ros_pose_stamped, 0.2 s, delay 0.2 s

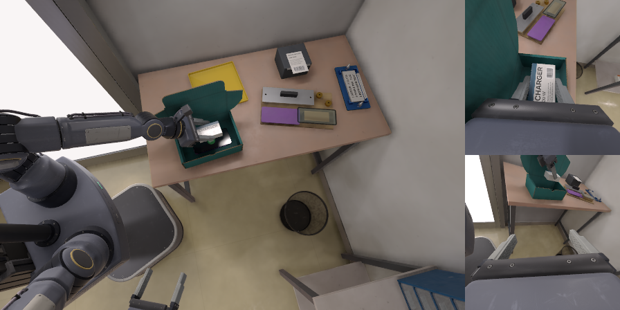R 253 -360 134, 70 56 -45, 71 -59 39, 110. L 617 -58 122, 69 -22 -69, -31 -95 0, 50. Base. Camera 480 -382 891, 19 25 -95, 80 -60 0
right_pose: {position: {x: 0.2526, y: -0.3598, z: 0.1339}, orientation: {x: -0.721, y: -0.451, z: -0.522, w: 0.059}}
right_gripper: {position: 0.1100}
left_pose: {position: {x: 0.6172, y: -0.0581, z: 0.1216}, orientation: {x: 0.907, y: -0.142, z: 0.392, w: 0.061}}
left_gripper: {position: 0.0497}
base: {forward: 0.0000, left: 0.0000, turn_left: 0.000}

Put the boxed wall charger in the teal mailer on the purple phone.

right_pose: {position: {x: 0.2530, y: -0.3595, z: 0.1339}, orientation: {x: -0.721, y: -0.452, z: -0.522, w: 0.058}}
left_pose: {position: {x: 0.6179, y: -0.0548, z: 0.0609}, orientation: {x: 0.907, y: -0.142, z: 0.392, w: 0.061}}
left_gripper: {position: 0.0457}
base: {forward: 0.0000, left: -0.0001, turn_left: 0.000}
